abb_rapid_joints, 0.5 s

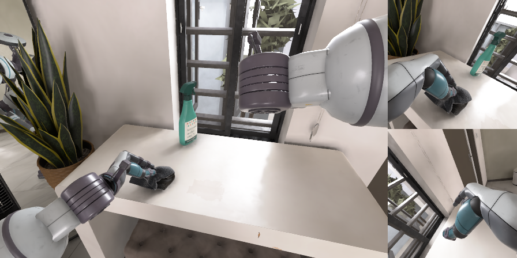R joints 146 33 -108 120 -133 101 -2, 786 -83 1125, 79 21 -57, 26 -97 0, 53, tips 22 7 153, 21 108 155, 9 54 92. L joints 35 48 -12 132 8 -63 106, 699 283 873, 62 -48 -62, -67 -73 -10, 4, tips 17 -43 153, 26 -64 155, 5 -70 153. Torso joints 362. Camera 245 20 1335, 83 19 -52, 23 -97 0
T_ROB_R: MoveAbsJ [146.2,33.1,-107.9,119.8,-133.1,100.6,-1.9], vmax, fine, tool0;
T_ROB_R: g_MoveTo 53.5;
T_ROB_R: Set_thumb [21.6,7.3,153.1];
T_ROB_R: Set_index [21.5,108.0,154.6];
T_ROB_R: Set_middle [8.6,54.3,92.5];
T_ROB_L: MoveAbsJ [35.1,48.4,-12.2,131.6,8.3,-63.0,105.9], vmax, fine, tool0;
T_ROB_L: g_MoveTo 3.6;
T_ROB_L: Set_thumb [17.1,-43.2,153.4];
T_ROB_L: Set_index [25.7,-64.0,154.9];
T_ROB_L: Set_middle [4.9,-70.2,153.5];
Set_torso [362.4];

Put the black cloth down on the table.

T_ROB_R: MoveAbsJ [146.2,33.0,-107.9,119.8,-133.1,100.6,-1.9], vmax, fine, tool0;
T_ROB_R: Set_thumb [21.7,7.3,153.1];
T_ROB_R: Set_middle [8.7,54.5,91.9];
T_ROB_L: MoveAbsJ [31.5,47.9,-11.7,129.6,5.6,-58.9,106.8], vmax, fine, tool0;
T_ROB_L: g_MoveTo 0.0;
T_ROB_L: Set_thumb [24.0,-71.0,143.6];
T_ROB_L: Set_index [28.9,-45.5,147.2];
T_ROB_L: Set_middle [6.2,-63.7,150.7];
